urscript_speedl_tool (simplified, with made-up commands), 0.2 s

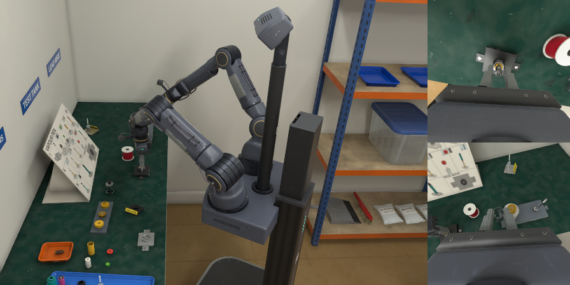R -268 964 1925, -75 66 6, 9 0 100, 24. L -279 1105 1676, 0 100 0, -25 0 97, 25. Base. Camera 1159, 3 50 86, 100 -5 0

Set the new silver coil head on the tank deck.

right: speedl(in_tool([0.000, 0.000, 0.000, 0.00, 0.00, 0.00]), a=5)
right: rq_move(213)
left: speedl(in_tool([0.003, 0.000, 0.000, -0.01, -0.01, -1.96]), a=5)
left: rq_move(198)
set_base([0.000, 0.000, 0.00])
